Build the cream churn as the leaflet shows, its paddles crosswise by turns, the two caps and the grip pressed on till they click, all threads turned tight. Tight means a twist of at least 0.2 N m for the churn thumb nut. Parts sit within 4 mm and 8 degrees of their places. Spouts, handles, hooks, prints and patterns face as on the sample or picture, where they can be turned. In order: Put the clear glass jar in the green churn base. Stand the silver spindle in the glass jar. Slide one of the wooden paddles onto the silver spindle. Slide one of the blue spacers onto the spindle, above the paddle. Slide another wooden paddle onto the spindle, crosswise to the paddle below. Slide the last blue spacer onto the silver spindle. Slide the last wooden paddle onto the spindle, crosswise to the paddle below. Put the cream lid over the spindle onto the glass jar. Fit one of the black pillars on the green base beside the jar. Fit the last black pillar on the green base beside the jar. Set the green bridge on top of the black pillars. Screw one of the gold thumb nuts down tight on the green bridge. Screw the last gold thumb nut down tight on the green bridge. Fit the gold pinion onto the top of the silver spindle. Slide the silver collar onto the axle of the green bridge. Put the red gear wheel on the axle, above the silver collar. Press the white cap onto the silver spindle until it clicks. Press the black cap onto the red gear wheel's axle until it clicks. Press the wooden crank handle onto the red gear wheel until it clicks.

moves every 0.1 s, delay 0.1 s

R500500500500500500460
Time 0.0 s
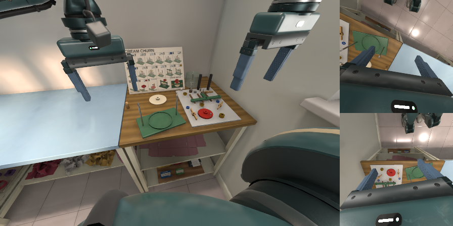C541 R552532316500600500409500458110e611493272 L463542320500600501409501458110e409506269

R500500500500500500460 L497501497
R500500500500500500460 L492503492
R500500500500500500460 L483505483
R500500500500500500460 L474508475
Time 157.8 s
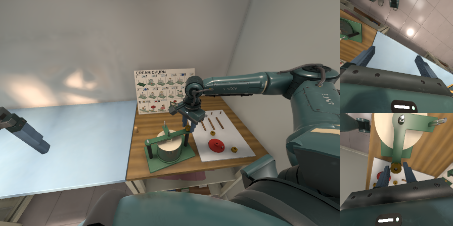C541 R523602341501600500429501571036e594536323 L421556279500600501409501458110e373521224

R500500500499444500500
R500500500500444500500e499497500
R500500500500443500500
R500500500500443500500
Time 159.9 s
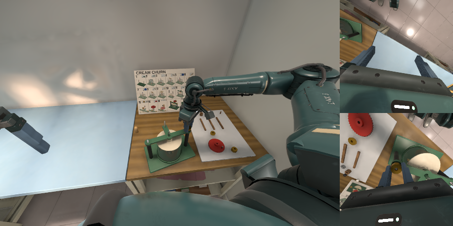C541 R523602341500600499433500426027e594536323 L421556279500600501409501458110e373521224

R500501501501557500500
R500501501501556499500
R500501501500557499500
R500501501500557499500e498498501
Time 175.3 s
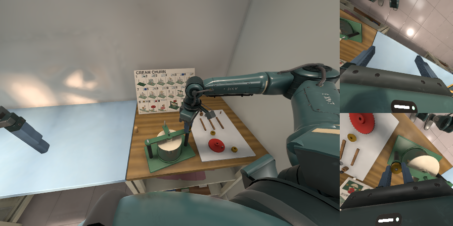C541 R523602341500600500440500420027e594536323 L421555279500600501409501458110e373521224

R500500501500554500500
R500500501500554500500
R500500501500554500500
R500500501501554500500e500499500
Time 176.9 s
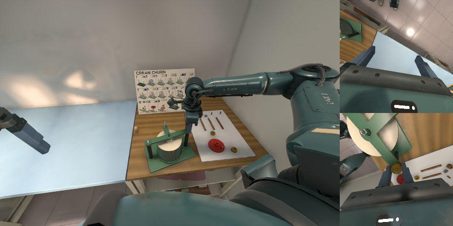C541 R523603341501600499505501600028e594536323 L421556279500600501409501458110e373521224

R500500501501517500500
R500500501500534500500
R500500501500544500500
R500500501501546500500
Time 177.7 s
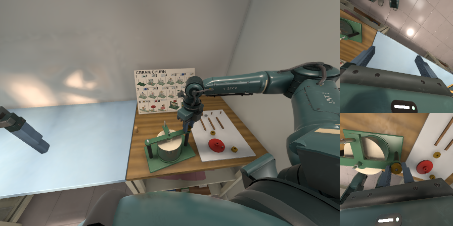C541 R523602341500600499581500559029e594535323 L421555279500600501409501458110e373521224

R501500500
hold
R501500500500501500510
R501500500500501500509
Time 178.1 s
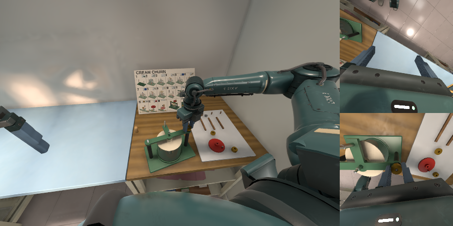C541 R523602341500600500583500556029e594536323 L421555279500600501409501458110e373521224

hold
hold
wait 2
R500492500
R501484500500499500500
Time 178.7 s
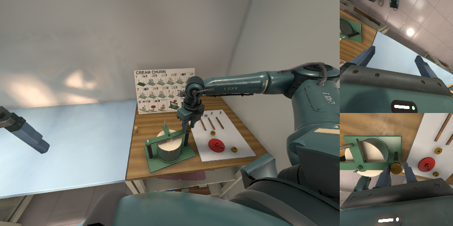C541 R523602341500600500583500555037e594536323 L421555279500600501409501458110e373521224

R507475503500492500500
R515473507500484500500
R525487511500474500500
R531507514500466500500
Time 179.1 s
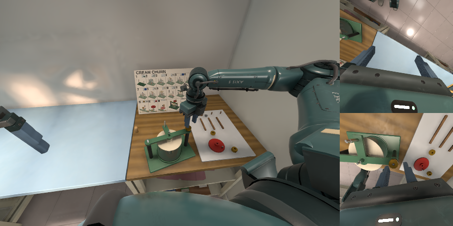C541 R526594342500600500577500564037e597534321 L421555279500600501409501458110e373521224

R535521516500462499500
R536525516500461499500
R536526516500461500500
R535526516500461500500
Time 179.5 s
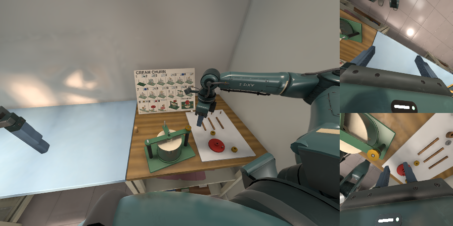C541 R540599348500600500536500593037e605537314 L421555279500600501409501458110e373521224

R535527516500461500500
R535527516500460500500
R535528516500461500500
R533529515500464500500e506503494
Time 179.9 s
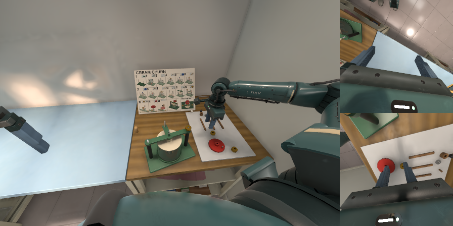C541 R553609354500600499488501599037e611541308 L421555279500600501409501458110e373521224

R525531511500472500500e502501499
R517532508501480500500
R509528504501488500500
R504522502
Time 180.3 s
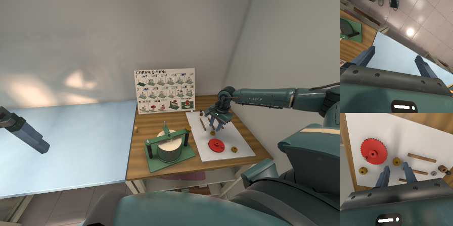C541 R565622360500600500446500584037e611542307 L421556279500600501409501458110e373521224

R500512501500499500500
R500504500
hold
hold
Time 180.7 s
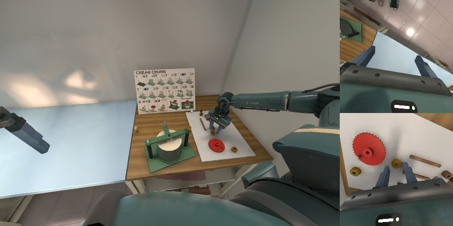C541 R566629361500600500440500580037e610543309 L421556279500600501409501458110e373521224

R500500500500500500507
hold
hold
hold
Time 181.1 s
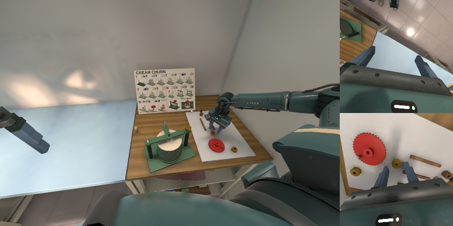C541 R566629360500600500440500580044e610543309 L421556279500600501409501458110e373521224

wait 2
R500507500
R500513501
R500517501
R500515501
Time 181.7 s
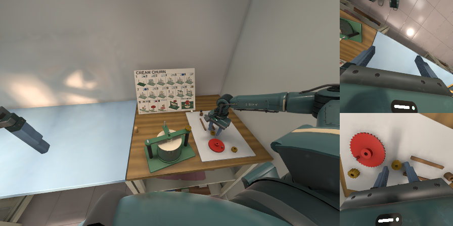C541 R566633361500600500440500580044e610544309 L421556279500600501409501458110e373521224

R500509499
R500503500
R500500500
hold
R500500500500500500460
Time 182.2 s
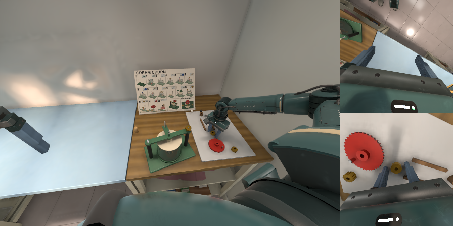C541 R567636361500600500440500580044e608545311 L421556279500600501409501458110e373521224

R500500500500500500460
R500500500500500500461
hold
hold
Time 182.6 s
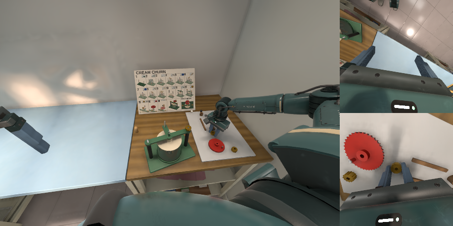C541 R567636361500600500440500580028e608545311 L421556279500600501409501458110e373521224

hold
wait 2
R500491500
R500481500
R500467501
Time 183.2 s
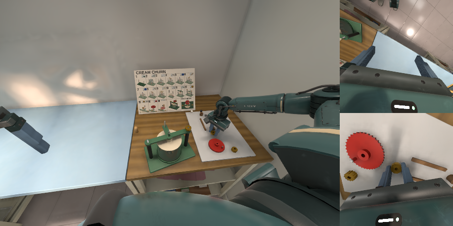C541 R566634361500600500440500580027e609545310 L421556279500600501409501458110e373521224

R500456500
R499448500
R496446499500498500500
R485450495500493500500
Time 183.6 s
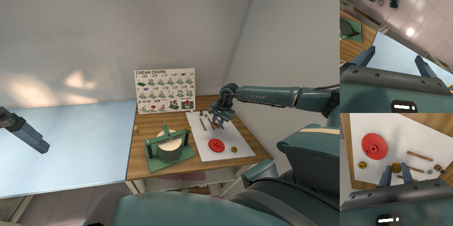C541 R566615361499600500440499580027e613542306 L421556279500600501409501458110e373521224

R473457490500487499500
R460471486499481499500e488491514
R452482483499477500500e483490520
R449489482499475500500
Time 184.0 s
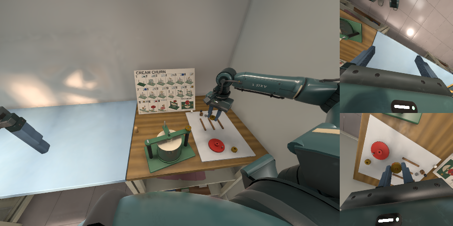C541 R556601357500600500427500568027e611539307 L421556279500600501409501458110e373521224

R448491481500474500500
R447491481500474500500
R447491480500474501500
R448490481499474501500e465490525
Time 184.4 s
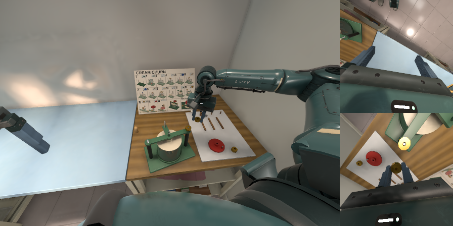C541 R532596348501600500406501533027e602536317 L421556279500600501409501458110e373521224

R448491481499475500500e463487524
R448490482500475500500
R448490481500475500500
R448491481500475501500
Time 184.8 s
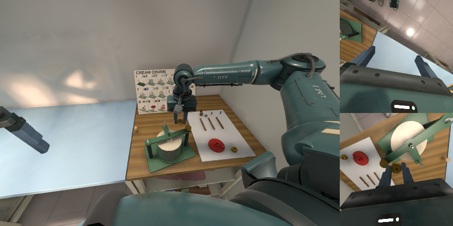C541 R513592341501600500400501501027e586531328 L421555279500600501409501458110e373521224

R448491481500474501500
R448491481500474500500
R450493481499475500500
R456503484499479500500e455498505
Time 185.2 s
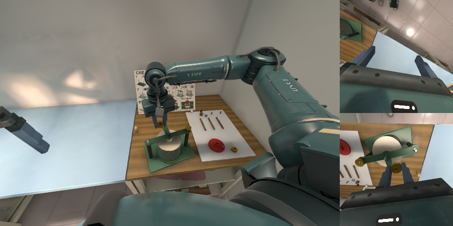C541 R491588334501600500406501465027e565529334 L421556279500600501409501458110e373521224

R466514488500484501500
R480520493500490501500
R492519497
R499512500500499500500
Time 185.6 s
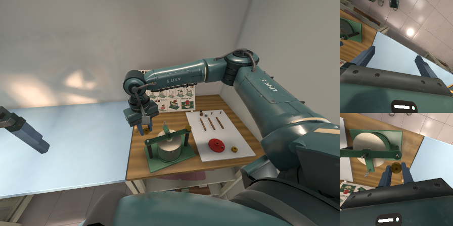C541 R476593328501600499418500442027e550530336 L421556279500600501409501458110e373521224

R500505500
hold
hold
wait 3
R502501495
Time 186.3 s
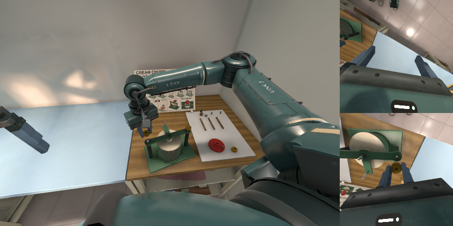C541 R476596328501600500418501442027e549532336 L421555279500600501409501458110e373521224

R504503489
R504504489
R503504492
R502506496
